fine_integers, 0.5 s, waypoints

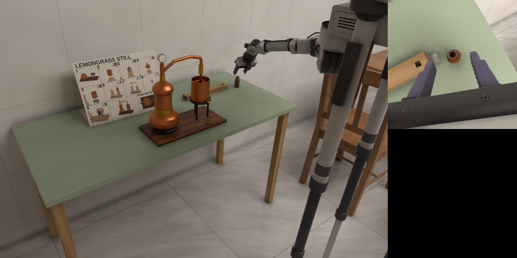R 932 -313 826, 56 -20 -81, -33 -94 0, 55. Base. Camera -253 1007 1493, 66 -55 -52, -63 -77 1
93166,-31259,82616,28484,-4888,9346,5533,0,0,0

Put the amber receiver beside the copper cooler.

95480,-32008,75069,28481,-4887,9349,5533,16,-13,0
